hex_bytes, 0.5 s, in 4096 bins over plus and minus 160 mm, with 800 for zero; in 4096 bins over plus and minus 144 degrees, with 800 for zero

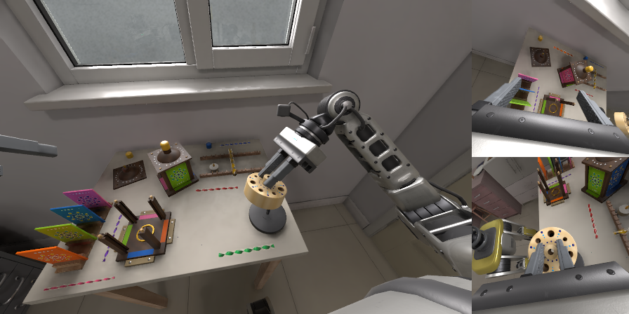R 74 291 240, -65 69 -32, -23 22 95, 25. L -401 203 208, 11 78 62, 95 -27 17, 110. Base. Camera 473, 0 68 73, 100 0 0

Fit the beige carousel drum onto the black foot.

6A77E985979D748785FFC7003896A38BC837841000800800800
